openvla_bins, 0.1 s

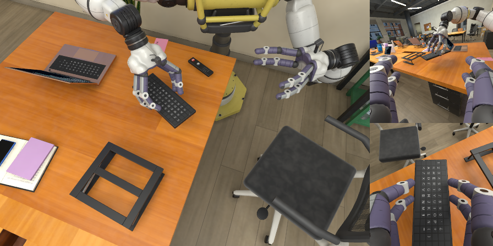R -85 -113 1025, 38 77 51, -74 58 -34, 98, tips 29 -62 235, 29 62 235, -29 71 235, -29 -71 235. L 357 -213 993, -98 21 -5, -19 -74 64, 202, tips 29 117 235, 29 -117 234, -29 -117 234, -29 117 234. Camera 977, 0 -51 -86

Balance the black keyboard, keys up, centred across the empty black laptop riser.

121 140 120 127 136 140 124 128 128 128 128 128 128 128 127 127 128 129 127 128 128 128 128 128 128 255 128 128 128 128 128 128 128 128 128 128 128 128
